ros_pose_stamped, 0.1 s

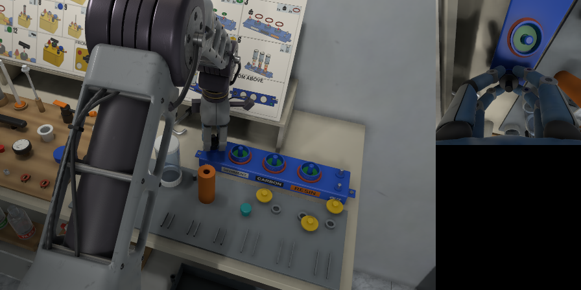R 930 51 62, 0 2 -100, -92 -39 -1, 11, tips 19 -12 146, 18 15 146, -18 14 146, -18 -13 146. Camera 287 -162 748, 66 21 -72, 32 -95 2
pose: {position: {x: 0.9301, y: 0.0511, z: 0.0622}, orientation: {x: -0.835, y: 0.550, z: 0.005, w: 0.009}}
gripper: {position: 0.0111}
thumb: {thumb_x: 0.0192, thumb_y: -0.0119, thumb_z: 0.1461}
index: {index_x: 0.0184, index_y: 0.0152, index_z: 0.1460}
middle: {middle_x: -0.0184, middle_y: 0.0138, middle_z: 0.1458}
ring: {ring_x: -0.0184, ring_y: -0.0132, ring_z: 0.1462}

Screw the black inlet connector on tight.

pose: {position: {x: 0.9307, y: 0.0502, z: 0.0627}, orientation: {x: -0.880, y: 0.474, z: 0.001, w: 0.010}}
gripper: {position: 0.0175}
thumb: {thumb_x: 0.0187, thumb_y: -0.0179, thumb_z: 0.1461}
index: {index_x: 0.0184, index_y: 0.0192, index_z: 0.1460}
middle: {middle_x: -0.0184, middle_y: 0.0188, middle_z: 0.1458}
ring: {ring_x: -0.0184, ring_y: -0.0187, ring_z: 0.1461}
